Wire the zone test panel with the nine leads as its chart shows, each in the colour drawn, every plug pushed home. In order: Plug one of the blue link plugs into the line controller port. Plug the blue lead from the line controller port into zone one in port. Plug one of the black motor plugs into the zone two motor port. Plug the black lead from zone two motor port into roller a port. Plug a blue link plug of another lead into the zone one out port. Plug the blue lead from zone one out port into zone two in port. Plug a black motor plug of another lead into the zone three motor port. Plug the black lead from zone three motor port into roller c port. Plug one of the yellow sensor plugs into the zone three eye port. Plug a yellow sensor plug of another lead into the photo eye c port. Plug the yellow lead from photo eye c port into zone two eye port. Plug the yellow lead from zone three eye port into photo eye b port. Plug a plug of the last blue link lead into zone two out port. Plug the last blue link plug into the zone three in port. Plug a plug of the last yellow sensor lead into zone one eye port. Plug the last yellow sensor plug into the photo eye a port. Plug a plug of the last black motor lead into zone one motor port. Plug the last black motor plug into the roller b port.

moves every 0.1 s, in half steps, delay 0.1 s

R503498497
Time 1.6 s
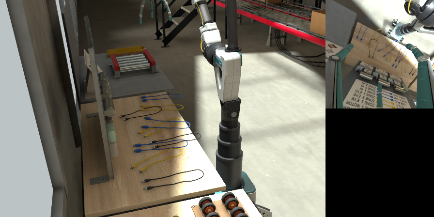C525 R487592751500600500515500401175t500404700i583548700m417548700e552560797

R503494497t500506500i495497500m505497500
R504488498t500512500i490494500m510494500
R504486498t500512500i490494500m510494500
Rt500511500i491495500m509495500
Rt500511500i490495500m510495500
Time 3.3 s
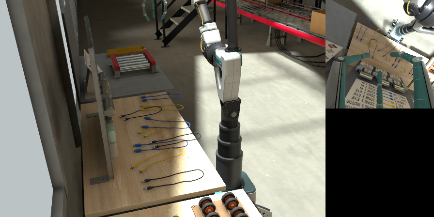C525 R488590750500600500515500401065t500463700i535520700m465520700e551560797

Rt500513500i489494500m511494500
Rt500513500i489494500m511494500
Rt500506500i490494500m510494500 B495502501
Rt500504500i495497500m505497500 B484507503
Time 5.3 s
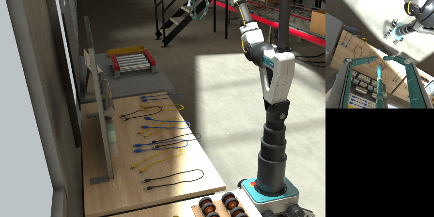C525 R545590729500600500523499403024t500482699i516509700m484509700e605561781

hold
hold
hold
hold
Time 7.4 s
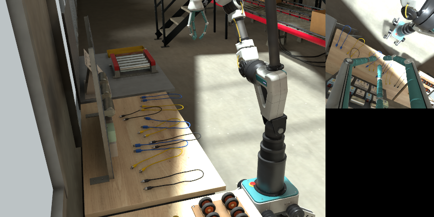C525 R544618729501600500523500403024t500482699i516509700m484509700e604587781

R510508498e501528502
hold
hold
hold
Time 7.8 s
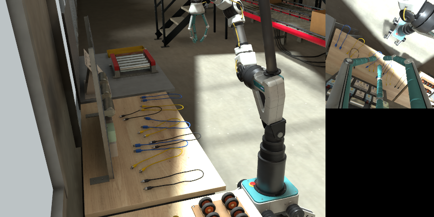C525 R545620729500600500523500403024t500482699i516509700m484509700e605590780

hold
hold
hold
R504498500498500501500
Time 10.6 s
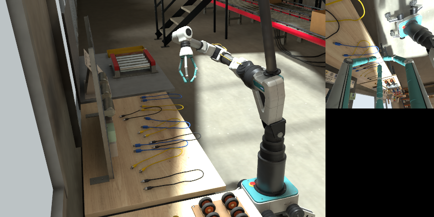C525 R528690741499589454580473446024t500482699i516509700m484509700e584674823

R415564397528470547500e404508455
R416550390531468550500e398496447
R422534389530468553500e406486444
R427518391530468553500e410474439
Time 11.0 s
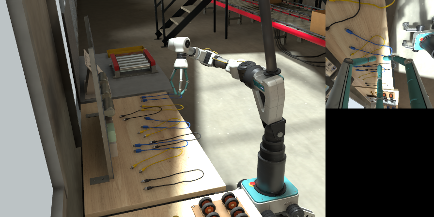C525 R512700724482593467592504460024t500482699i516509700m484509700e566674814

R435502395531468554500e420466442
R441492399530470553500e429456443
R447484403528470553500e439450441
R455476410528472551500e447452444
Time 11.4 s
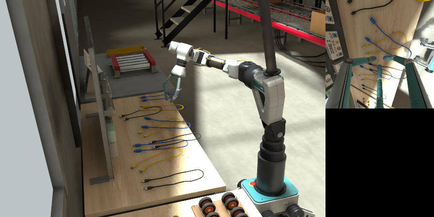C525 R500700708459589478591537481024t500482699i516509700m484509700e553667803

R462470418526474548500e455452447
R467468425524476544500e463450452
R473468433521478541500e474450457
R480468441520480537500e481452464
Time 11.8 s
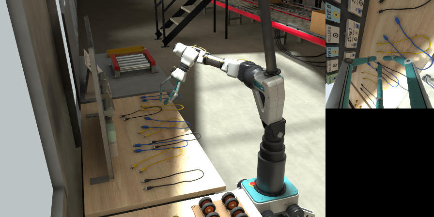C525 R492695696440578482579561500024t500482699i516509700m484509700e545658794

R484470450517484532500e483464470
R488474460512486525500e492466475
R492478469510490520500
R495484478508492514500
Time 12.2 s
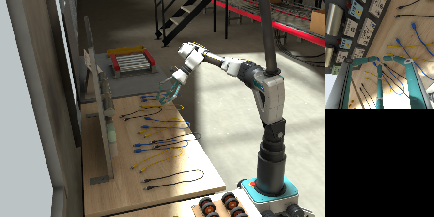C525 R489690689430569483568572512024t500482699i516509700m484509700e543651788

hold
hold
hold
hold
hold
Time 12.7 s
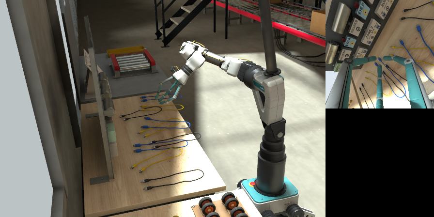C525 R488689687428567483565574515024t500482699i516509700m484509700e542650787

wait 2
R497506488t500499500i501500500
R491520473
R480542452
R471562434
R463574420
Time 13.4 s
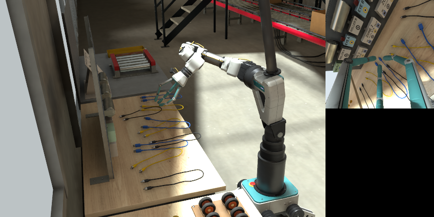C525 R486693683428567483566574515025t500481699i517509700m484509700e538652781

R459580415e454528426
R457582412
R459584411
R459582411499498503500
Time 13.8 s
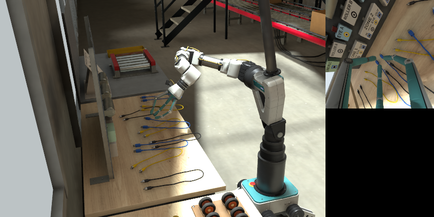C525 R479707669428567483566574515025t500481699i517509700m484509700e530657768

R459582411
R459582415
R462578418e477542423
R468562433
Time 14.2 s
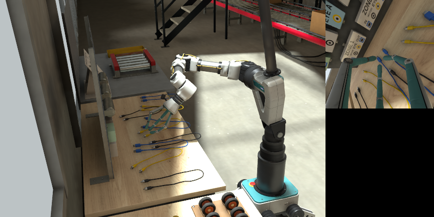C525 R471721654428567483565574515025t500481699i517509700m484509700e525664754

R480544450
R489524472
hold
hold
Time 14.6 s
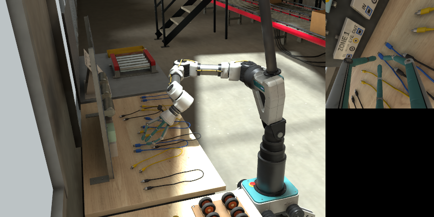C525 R467728647428567483565574515025t500481699i517509700m484509700e524667747

R504498498
hold
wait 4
R485506495500504500500
R468516491502508499500
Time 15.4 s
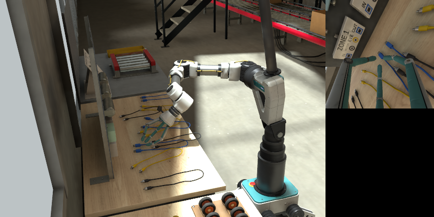C525 R467729646428567482565575515025t500481699i517509700m484509700e524667747

R453528487502512499500
R449532486502512499500
R459532491501510502500
R474530494
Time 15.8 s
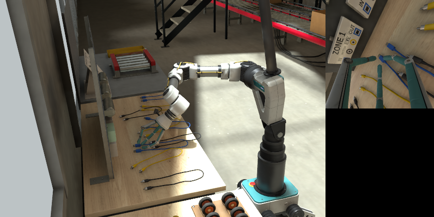C525 R460733645427567488566574512025t500481699i517509700m484509700e523671741

R488530496
R495526498t500503500i497499500m503498500
R499520498500500500500t500505500i495498500m505497500
R502512499i495497500m505497500
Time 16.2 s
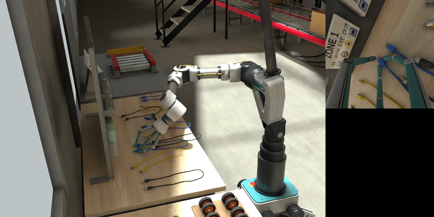C525 R457738645426567489566574511022t500482699i516508700m485508700e523673740

R504506498t500505500i495498500m505498500
Rt500505500i499502500m501501500
R502504499t500505500
Rt500505500
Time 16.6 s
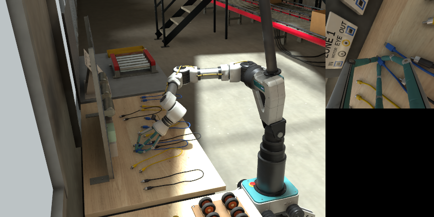C525 R457739645426567489566574511013t500489699i514504700m488504700e523674740

Rt500502499i494500499m505500499
Rt500506498i489497497m511497497
Rt500510495i484494494m516494494
Rt500511496i484494494m516494494
Rt500510496m516494494
hold
R503490497t500509497i484495495
R502472495
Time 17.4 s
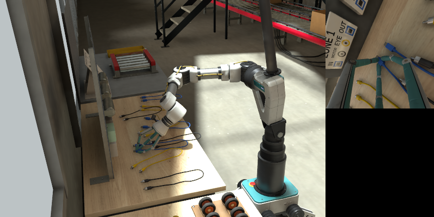C525 R457739645426567489566575511009t500491698i512503699m489503699e523674740

R501446480e499472487
R497420460499498503500t500507498i483494494m517494494e499460472
R495404440500496504500
R491396426498496505500
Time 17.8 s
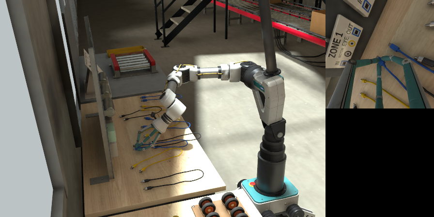C525 R457731641426566488566575511008t500493698i513504699m489504699e523668736

R490394418499496507500
R489394416499496507500
R489392416499496507500
R489392416499494507500
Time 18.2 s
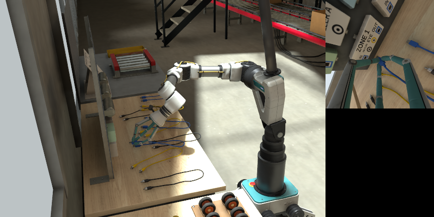C525 R454714628424564486563577512008t500493698i513504699m489504699e524661724

R489392416
R489394416499494507500
R482406425
R474430442t500505498i482495493m517494493
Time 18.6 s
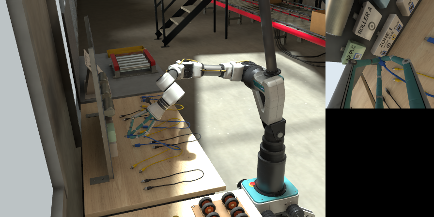C525 R452696614423562483560579513008t500493698i513504699m489504699e527654712

R471458462
R479480480499498503500
Ri483495494m517495494
hold
